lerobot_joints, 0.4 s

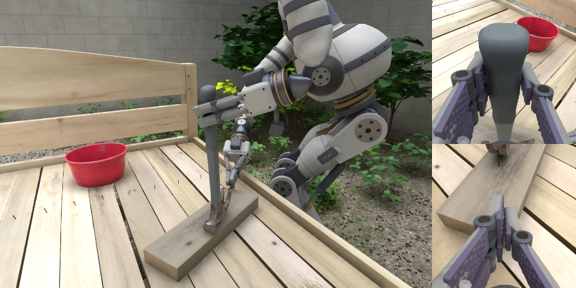R joints 74 -12 66 63 -38 1 -90, 229 308 81, -7 89 -44, 100 7 -1, 0. L joints 15 125 85 120 -97 90 9, 219 509 335, 93 -8 -35, -4 -99 10, 31. Torso joints 306. Camera 14 1058 470, 31 -89 -33, -95 -32 -1
{"right_j1.pos": 74.4, "right_j2.pos": -12.4, "right_j3.pos": 65.8, "right_j4.pos": 63.4, "right_j5.pos": -38.1, "right_j6.pos": 0.7, "right_j7.pos": -90.1, "right_grip.pos": 0, "left_j1.pos": 15.4, "left_j2.pos": 124.5, "left_j3.pos": 84.8, "left_j4.pos": 119.7, "left_j5.pos": -97.4, "left_j6.pos": 89.6, "left_j7.pos": 9.3, "left_grip.pos": 26, "t1.pos": 305.9}

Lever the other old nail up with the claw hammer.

{"right_j1.pos": 75.3, "right_j2.pos": -12.7, "right_j3.pos": 63.7, "right_j4.pos": 62.8, "right_j5.pos": -37.2, "right_j6.pos": 1.4, "right_j7.pos": -89.3, "right_grip.pos": 4, "left_j1.pos": 15.5, "left_j2.pos": 123.8, "left_j3.pos": 85.1, "left_j4.pos": 117.2, "left_j5.pos": -98.0, "left_j6.pos": 90.0, "left_j7.pos": 12.9, "left_grip.pos": 0, "t1.pos": 305.7}
